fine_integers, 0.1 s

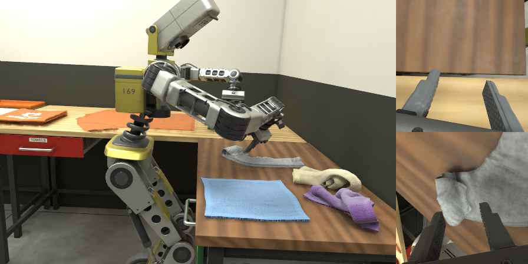R 377 -62 866, -31 54 -78, 39 -68 -62, 44. L 368 291 919, -10 -46 -88, -98 22 0, 55. Base. Camera 134 -1266 1184, 5 97 -22, 100 -4 5
37685,-6159,86569,-23984,-6469,2228,4425,36809,29119,91884,17025,-21347,4285,5523,0,0,0

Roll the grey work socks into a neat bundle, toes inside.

37552,-6042,87634,-24882,-6688,2034,4425,36803,29122,91885,17025,-21347,4288,5523,-11,0,0
